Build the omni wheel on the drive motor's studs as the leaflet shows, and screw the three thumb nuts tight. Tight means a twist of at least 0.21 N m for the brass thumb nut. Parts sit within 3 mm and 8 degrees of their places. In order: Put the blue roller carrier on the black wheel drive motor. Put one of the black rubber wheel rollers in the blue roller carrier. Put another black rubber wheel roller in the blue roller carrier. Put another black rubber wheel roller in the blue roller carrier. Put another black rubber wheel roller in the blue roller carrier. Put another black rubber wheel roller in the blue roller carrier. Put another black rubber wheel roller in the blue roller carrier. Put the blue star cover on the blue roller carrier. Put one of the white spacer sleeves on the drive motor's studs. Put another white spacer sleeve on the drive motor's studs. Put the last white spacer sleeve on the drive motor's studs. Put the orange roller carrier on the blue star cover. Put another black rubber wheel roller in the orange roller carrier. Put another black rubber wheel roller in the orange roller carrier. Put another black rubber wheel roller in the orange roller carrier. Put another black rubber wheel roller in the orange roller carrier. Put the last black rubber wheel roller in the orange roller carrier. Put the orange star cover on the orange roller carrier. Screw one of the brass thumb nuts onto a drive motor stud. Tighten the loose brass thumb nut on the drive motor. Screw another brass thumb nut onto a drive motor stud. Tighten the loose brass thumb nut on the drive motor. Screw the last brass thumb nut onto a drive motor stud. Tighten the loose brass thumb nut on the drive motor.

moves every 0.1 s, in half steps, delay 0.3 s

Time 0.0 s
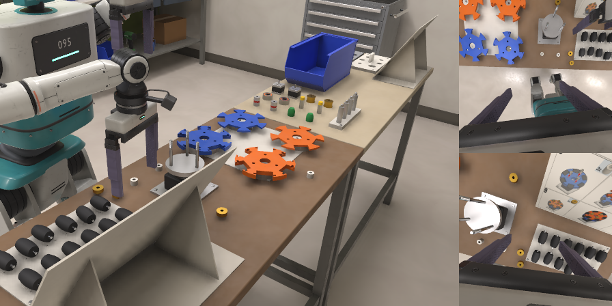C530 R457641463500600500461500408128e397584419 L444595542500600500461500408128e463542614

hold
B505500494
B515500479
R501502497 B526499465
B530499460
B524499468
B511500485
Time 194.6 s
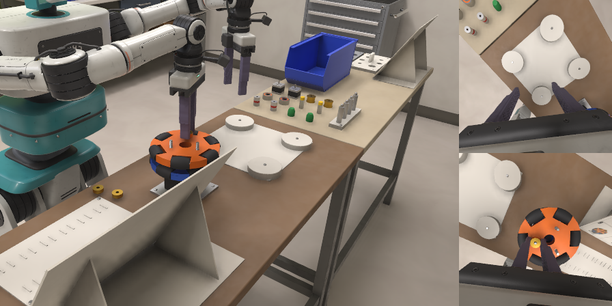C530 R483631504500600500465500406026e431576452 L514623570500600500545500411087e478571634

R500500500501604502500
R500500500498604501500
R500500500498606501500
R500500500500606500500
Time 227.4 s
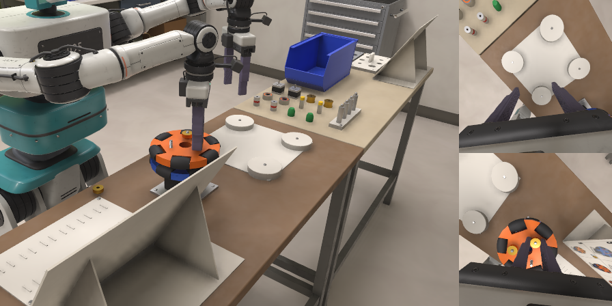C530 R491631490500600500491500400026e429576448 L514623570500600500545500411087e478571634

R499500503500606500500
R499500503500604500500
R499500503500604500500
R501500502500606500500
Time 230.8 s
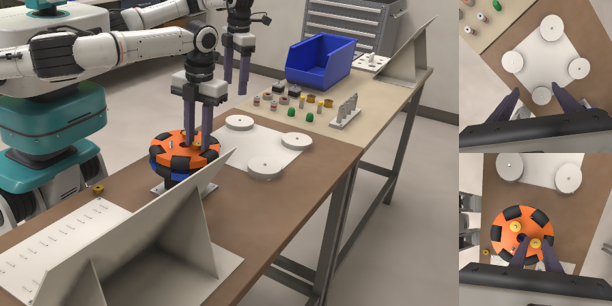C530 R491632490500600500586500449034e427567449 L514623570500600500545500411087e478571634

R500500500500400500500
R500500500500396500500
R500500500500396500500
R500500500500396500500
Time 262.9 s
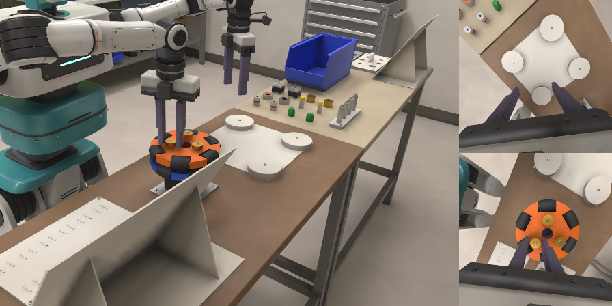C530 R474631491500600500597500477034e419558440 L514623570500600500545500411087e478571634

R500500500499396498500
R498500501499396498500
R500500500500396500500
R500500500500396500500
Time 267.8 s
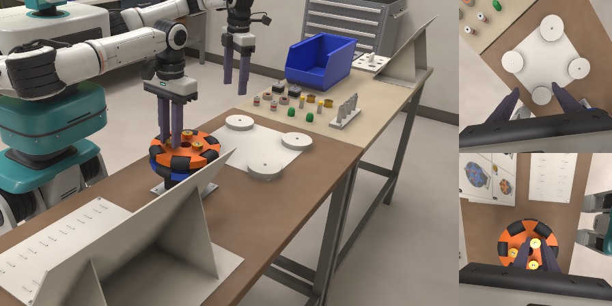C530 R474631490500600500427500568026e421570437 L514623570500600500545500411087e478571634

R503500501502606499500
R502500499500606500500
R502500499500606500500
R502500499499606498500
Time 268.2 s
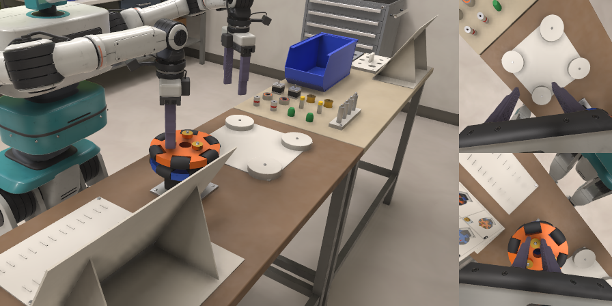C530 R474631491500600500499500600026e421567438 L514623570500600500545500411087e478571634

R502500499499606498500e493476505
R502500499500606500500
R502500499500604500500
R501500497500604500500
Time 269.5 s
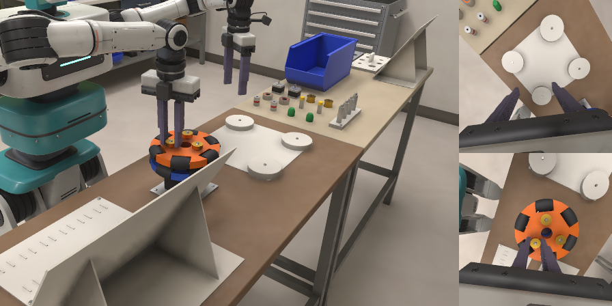C530 R474632491500600500595500469026e419558440 L514623570500600500545500411087e478571634

hold
hold
R500500500500476500500
R500500500500432500500
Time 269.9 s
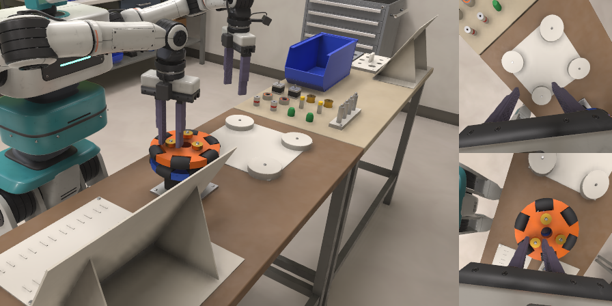C530 R474631490500600500595500469034e419558440 L514623570500600500545500411087e478571634

R500502500500404500500
R502502499499398498500
R500500500499396498500
R498500501500396500500
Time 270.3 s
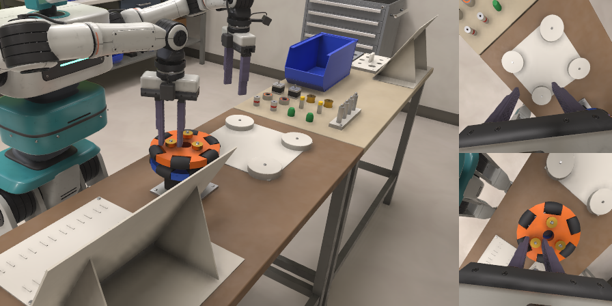C530 R474631490500600500600500502034e419559439 L514623570500600500545500411087e478571634

R500500500500396500500
R502500499500396500500
R503500501500396500500
R500500500500396500500
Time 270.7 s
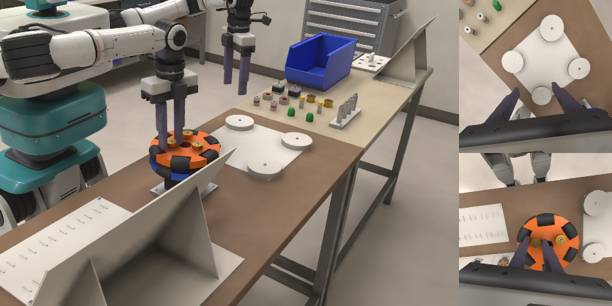C530 R474632490500600500568500573034e420564438 L514623570500600500545500411087e478571634

R498500501500396500500
R500500500499396498500e502506499
R501500502499396498500
R500500500500396500500
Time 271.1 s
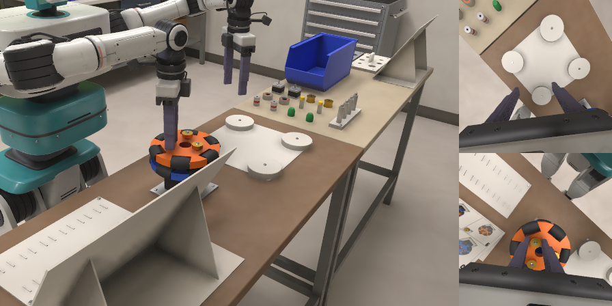C530 R474632490500600500494500600034e421568437 L514623570500600500545500411087e478571634

R500500500500396500500
R500500500500396500500
R500502500498396501500
R500500500500396500500
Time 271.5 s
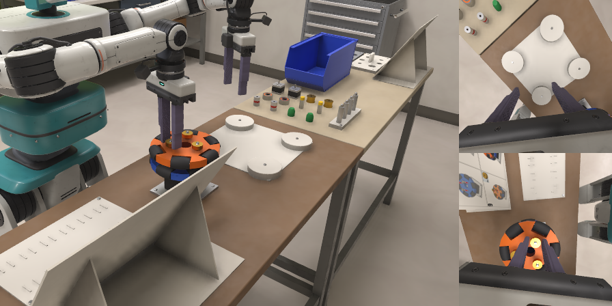C530 R474632491500600500424500565034e421570437 L514623570500600500545500411087e478571634

R500500500500396500500
R500500500500396500500
R500500500500396500500
R500500500498396501500
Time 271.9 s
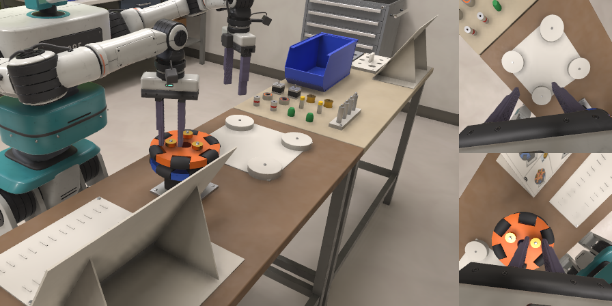C530 R474632491500600500401500490034e422573437 L514623570500600500545500411087e478571634

R500500500498396501500
R500500500500396500500
R500500500500396500500
R500500500500396500500
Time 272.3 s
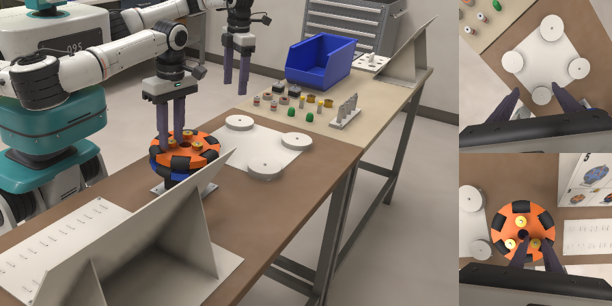C530 R474632491500600500438500421034e423575437 L514623570500600500545500411087e478571634

R500500500500420500500
R500500500499462498500
hold
R500500500500500500500
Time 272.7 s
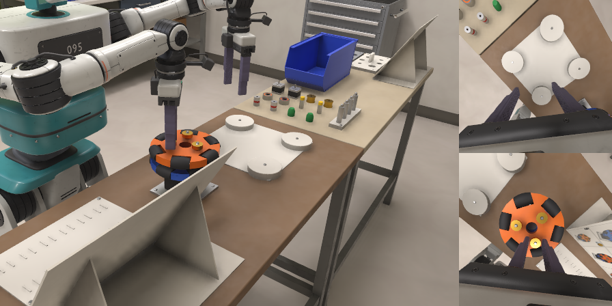C530 R474632491500600500511500401034e423577437 L514623570500600500545500411087e478571634

R500500500500502500480
hold
R500500500500500500500
hold
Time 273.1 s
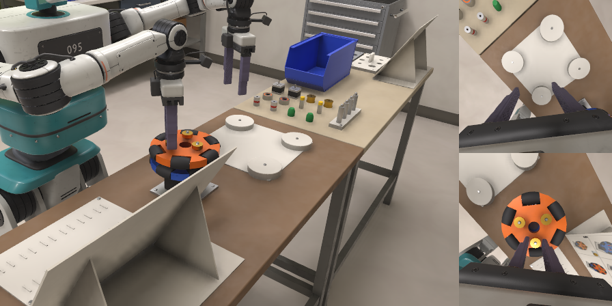C530 R474632491500600500521500402034e423577437 L514623570500600500545500411087e478571634

hold
hold
R500500500500524500500
R500500500500568500500e497488499
R500500500500596500500
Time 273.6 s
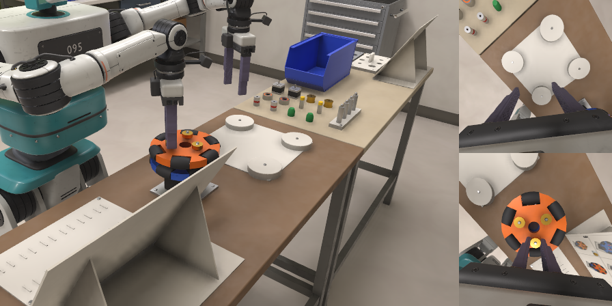C530 R474632491501600500521500402026e423577437 L514623570500600500545500411087e478571634

R500500500500604500500
R500500500502606499500
R500500500502606499500
R500500500502606499500
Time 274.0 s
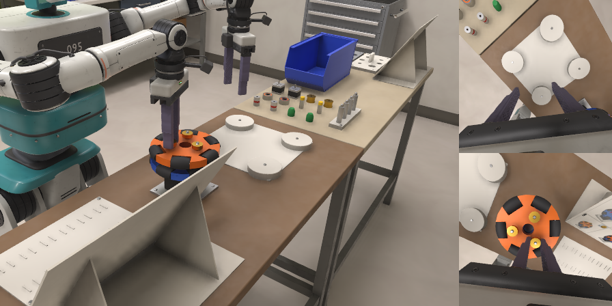C530 R474632491500600500467500406026e423576437 L514623570500600500545500411087e478571634

R500500500502606499500
R500500500502604499500
R500500500502604499500
R500500500502606499500
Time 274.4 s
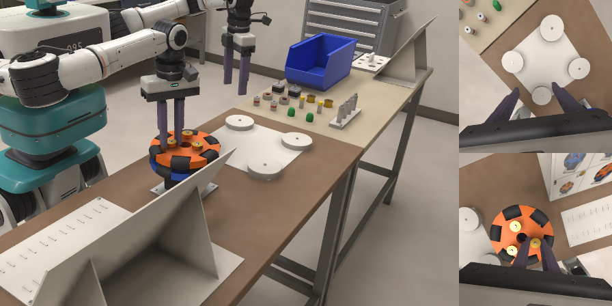C530 R474632490500600500408500460026e422574437 L514623570500600500545500411087e478571634

R500500500502606499500e496484500
R500500500500606500500
R500500500500606500500
R500500500500606500500
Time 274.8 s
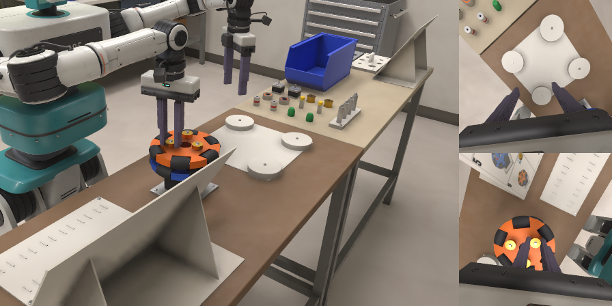C530 R474632490500600500408500539026e422572437 L514623570500600500545500411087e478571634

R500500500500604500500
R500500500500604500500
R500500500500606500500
R500500500500606500500
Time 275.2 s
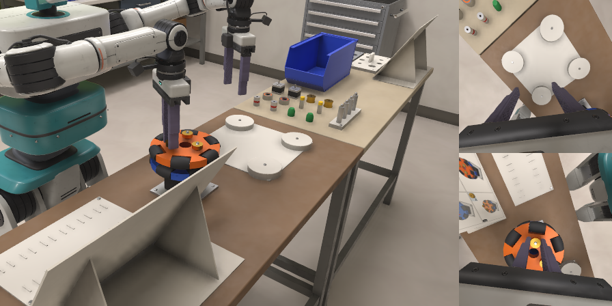C530 R474632491500600500465500594026e421569437 L514623570500600500545500411087e478571634

R500500500500606500500
R502500499500606500500
R502500499500606500500
R500500500500606500500
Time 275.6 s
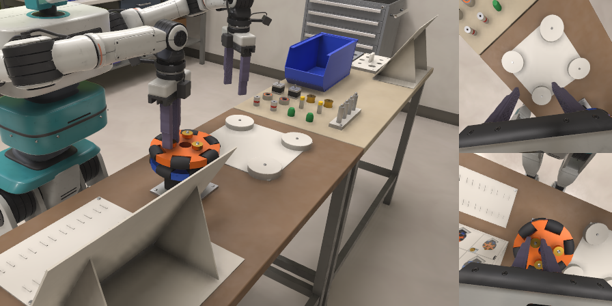C530 R474632491500600500544500590026e421566438 L514623570500600500545500411087e478571634

R500500500500604500500e493476505
R500500500500604500500
R500500500500606500500
R500500500500582500500
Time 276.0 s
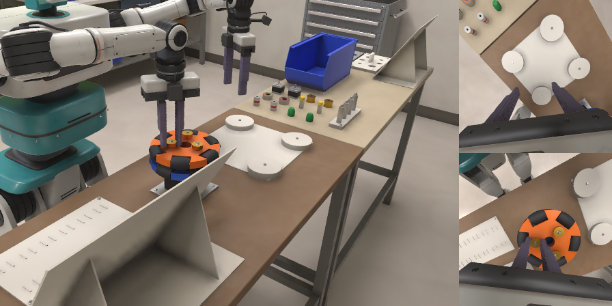C530 R474632491500600500596500529026e420563438 L514623570500600500545500411087e478571634

R500500500500538500500
hold
hold
R500500500500500500510
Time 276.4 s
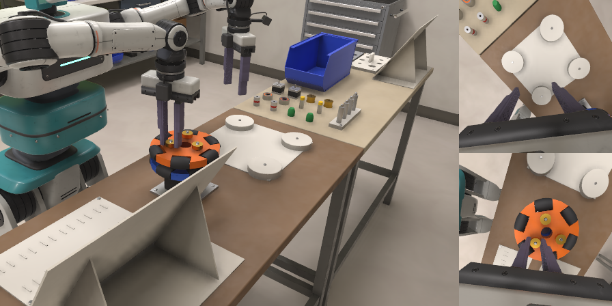C530 R474632491500600500593500464026e419558440 L514623570500600500545500411087e478571634

R500500500500500500508
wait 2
R500500500500492500500
R500500500500456500500
R500500500500416500500
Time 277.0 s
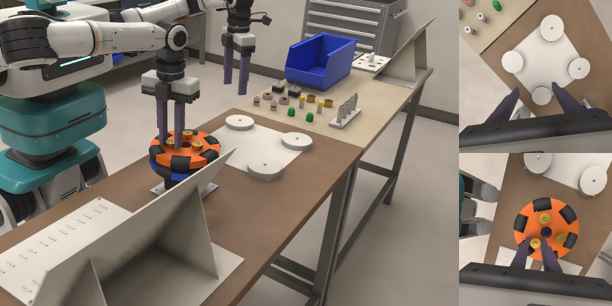C530 R474632491500600500593500463036e419558440 L514623570500600500545500411087e478571634

R501500497500398500500
R500500500500396500500
R500500500499396498500
R500502500500396500500
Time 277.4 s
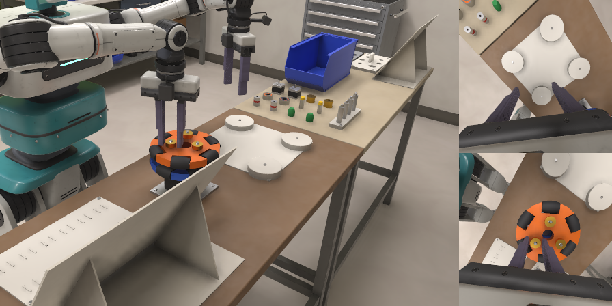C530 R474632491500600500600500496034e419560439 L514623570500600500545500411087e478571634

R500500500500396500500
R501500502500396500500
R500500500500396500500
R500500500500396500500
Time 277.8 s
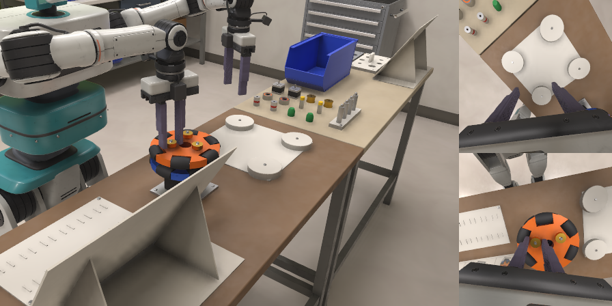C530 R474632490500600500572500569034e420564438 L514623570500600500545500411087e478571634

R500500500499396498500
R500500500500396500500
R500500500500396500500
R500500500500396500500e502506499
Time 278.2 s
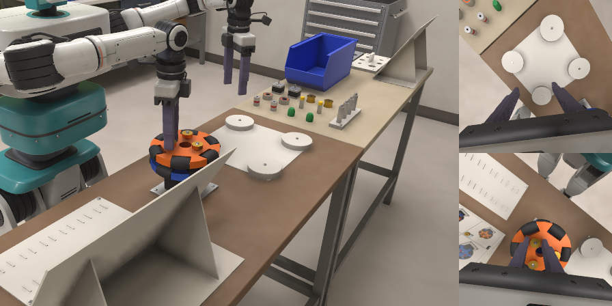C530 R474632490500600500500500600034e421568437 L514623570500600500545500411087e478571634

R500502500500396500500
R500502500500396500500
R500500500500396500500
R500498500500396500500
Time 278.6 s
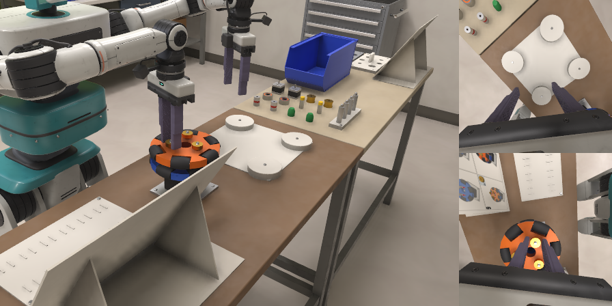C530 R474632491500600500428500569034e422571437 L514623570500600500545500411087e478571634

R500500500500396500500
R500500500500396500500
R500500500500396500500
R500502500498396501500
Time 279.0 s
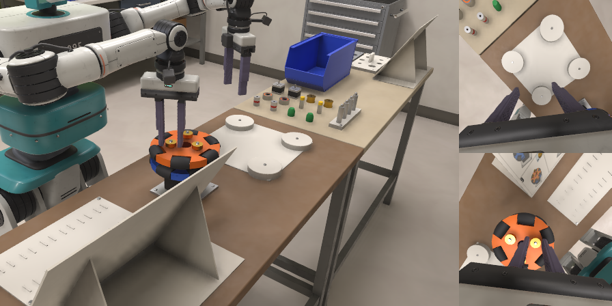C530 R474632490500600500400500496034e422573437 L514623570500600500545500411087e478571634

R500500500499396498500
R500500500499396498500
R500500500498396501500
R501500502498404501500
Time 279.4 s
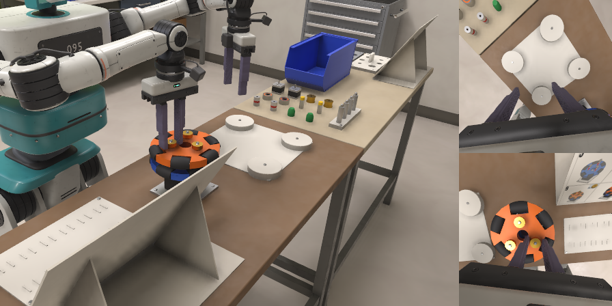C530 R474632490500600500434500425034e423575437 L514623570500600500545500411087e478571634

R500500500500440500500
hold
R500500500500498500500
R500500500500500500480
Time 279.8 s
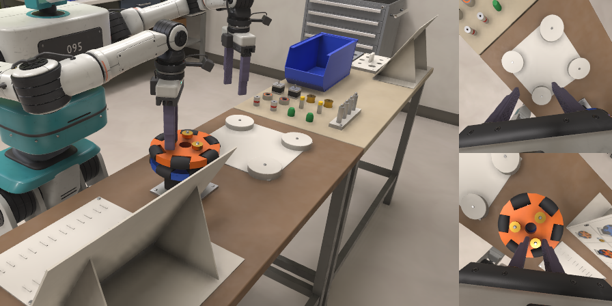C530 R474632491500600500505500400034e423577437 L514623570500600500545500411087e478571634

hold
hold
hold
hold
hold
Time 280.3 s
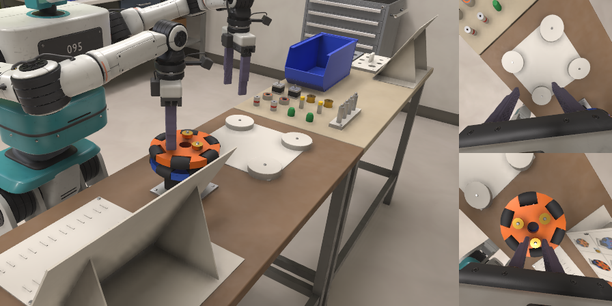C530 R474632491500600500515500401034e423577437 L514623570500600500545500411087e478571634

R500500500500508500500
R500500500500546500500
R500500500500586500500
R500500500500602500500
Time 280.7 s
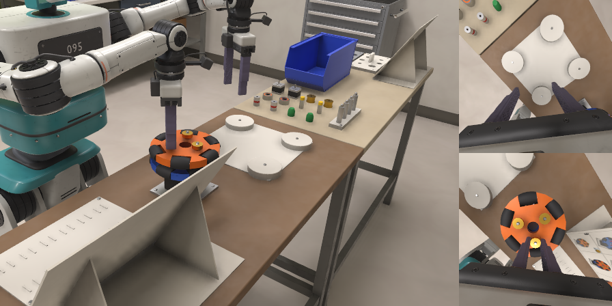C530 R474632491500600500514500401026e423577437 L514623570500600500545500411087e478571634

R500500500500604500500e498486501
R500500500500606500500
R500500500500606500500
R500500500500606500500
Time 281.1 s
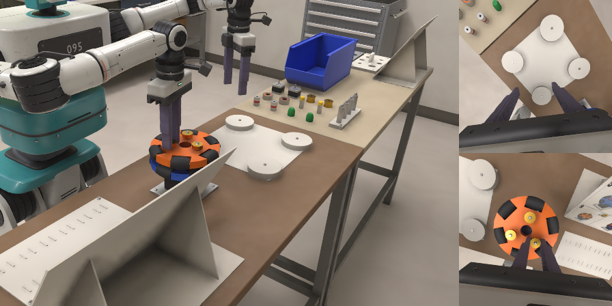C530 R474632491500600500452500412026e423576437 L514623570500600500545500411087e478571634

R500500500500606500500
R500500500500604500500
R500500500502604499500
R500500500502606499500
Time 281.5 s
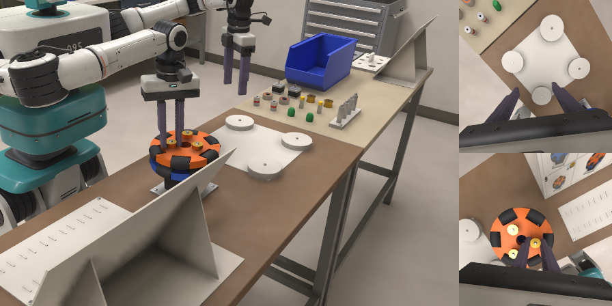C530 R474632491500600500403500475026e422574437 L514623570500600500545500411087e478571634

R500500500500606500500
R500500500500606500500e496482502
R500500500500606500500
R500500500500606500500
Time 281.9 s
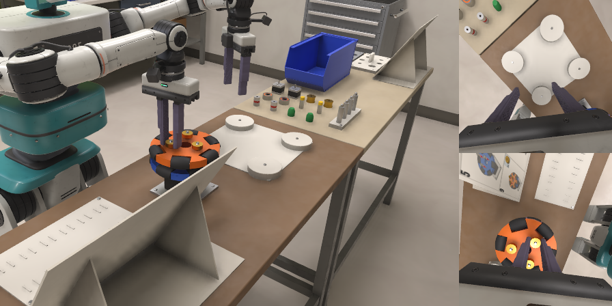C530 R474632491500600500415500553026e422572437 L514623570500600500545500411087e478571634

R500500500500606500500
R500500500500604500500
R500500500500604500500
R500500500500606500500
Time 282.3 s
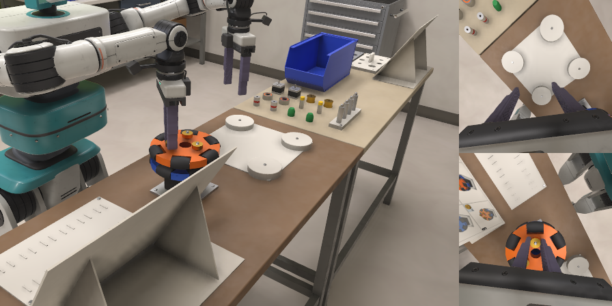C530 R474632491500600500481500598026e421569437 L514623570500600500545500411087e478571634

R500500500500606500500
R500500500502606499500
R500500500502606499500
R500500500500606500500e494476507
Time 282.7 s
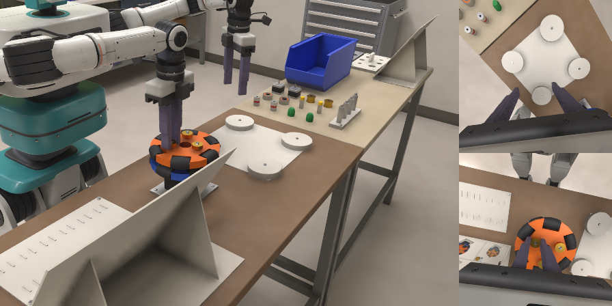C530 R474632491500600500558500581026e421566438 L514623570500600500545500411087e478571634

R500500500500606500500
R500500500500608500500
R502500499500602500500
R500500500500564500500
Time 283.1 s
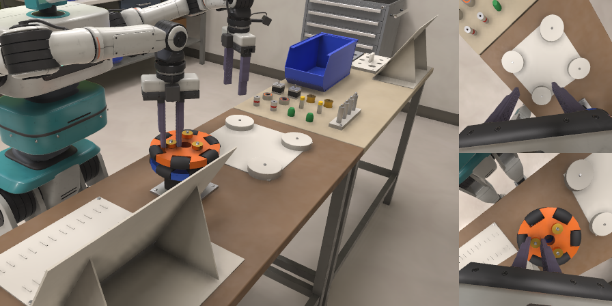C530 R474632491500600500599500515027e420562439 L514623570500600500545500411087e478571634

hold
hold
hold
R499500498500504500511
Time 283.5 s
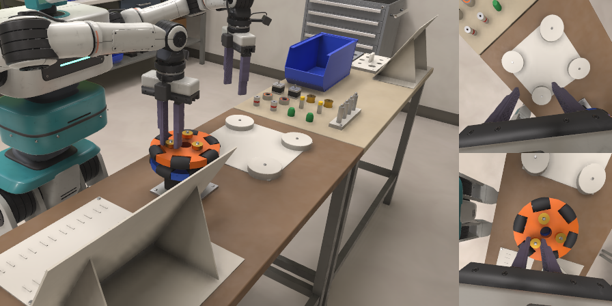C530 R474632491500600500591500459027e419558440 L514623570500600500545500411087e478571634

hold
hold
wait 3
R499492498
R495480493
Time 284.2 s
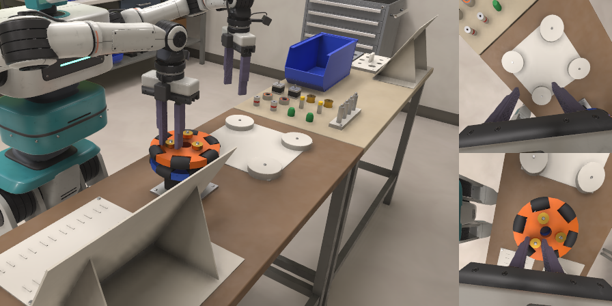C530 R474632490500600500591500458038e419558440 L514623570500600500545500411087e478571634

R480478478
R459484455
R443490435
R436492428
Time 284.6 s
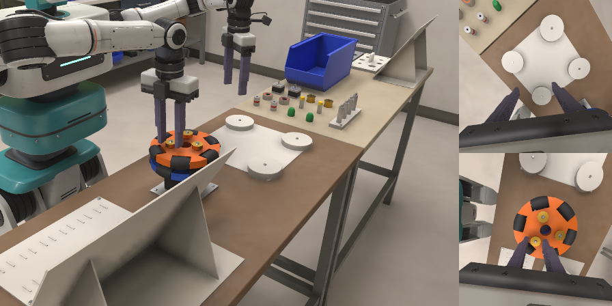C530 R474630490501600500590499457038e418557439 L514623570500600500545500411087e478571634

R432492425
R432490425
R434492424
R433492422
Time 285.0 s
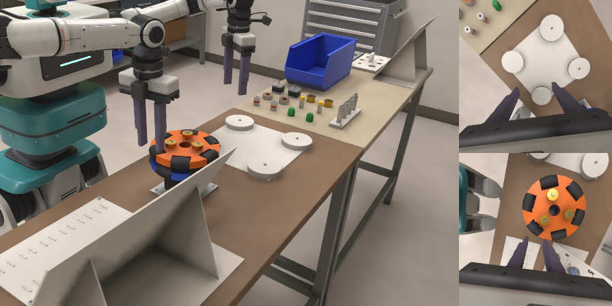C530 R462627477501600500590499457038e406556427 L514623570500600500545500411087e478571634

R432492423
R432492425
R434492424
R434492424499500503500e412520479
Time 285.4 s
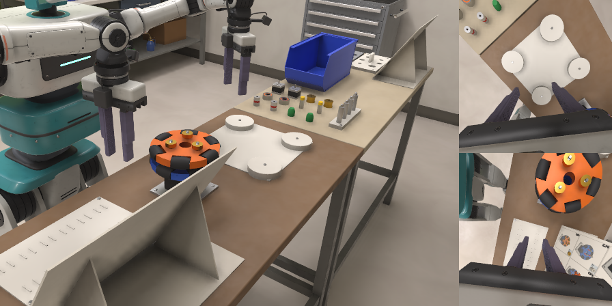C530 R447625460501600500590499457038e387558414 L514623570500600500545500411087e478571634

R443492435
R460494454
R477498473
R491500489
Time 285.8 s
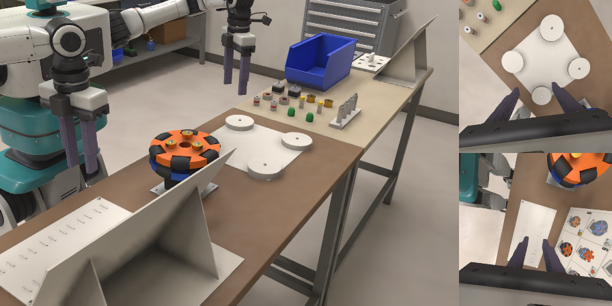C530 R432624443501600500590499457038e366563407 L514623570500600500545500411087e478571634

hold
hold
hold
hold
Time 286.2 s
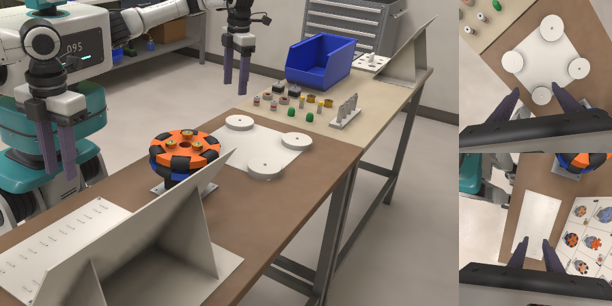C530 R426623436501600500590500457038e358566406 L514623570500600500545500411087e478571634

hold
hold
hold
hold
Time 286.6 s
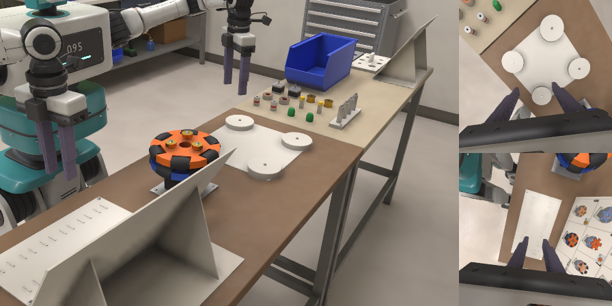C530 R426623436500600500590500457038e358566406 L514623570500600500545500411087e478571634

hold
hold
hold
hold
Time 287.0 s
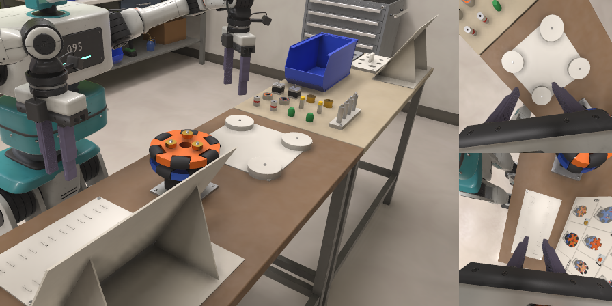C530 R426623436500600500590500457038e358566406 L514623570500600500545500411087e478571634

done
